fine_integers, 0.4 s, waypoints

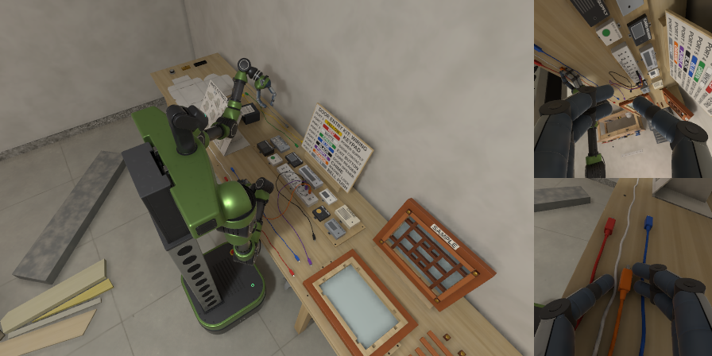R 291 213 20, 0 82 -57, 92 22 32, 20, tips 0 -18 145, 12 19 147, -12 19 147. L 603 403 342, -9 -64 -77, 84 -46 28, 22, tips 0 20 145, 12 -19 146, -12 -19 147. Base. Camera -101 -710 1360, 33 52 -79, 85 -53 0
29108,21270,1966,-13294,-19970,-10507,2044,0,-1849,14517,1152,1880,14708,-1151,1930,14671,60301,40332,34225,22281,11866,-5389,2195,0,2002,14536,1152,-1873,14637,-1151,-1932,14662,0,0,0

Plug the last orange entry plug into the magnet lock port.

29170,21286,1610,-13384,-20079,-10475,335,0,-975,14553,1152,845,14708,-1151,1070,14677,60301,40391,34249,22280,11987,-5409,2185,0,1948,14564,1151,-1825,14661,-1151,-2006,14603,6,2,-4
